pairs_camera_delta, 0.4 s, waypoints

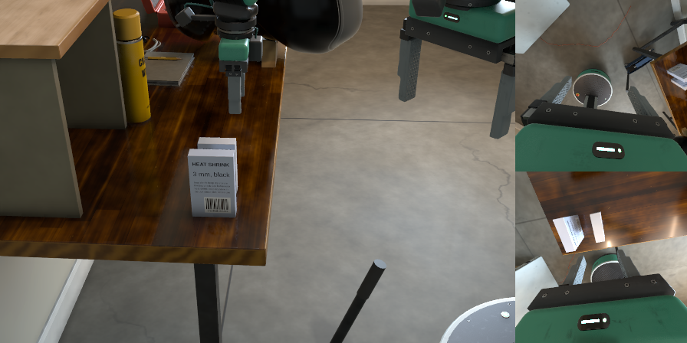R -37 -132 1215, 0 85 52, 7 -52 85, 62. L 213 -72 743, 2 85 53, -65 -39 65, 110. Camera 726, -1 -85 -53

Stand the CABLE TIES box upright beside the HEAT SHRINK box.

done
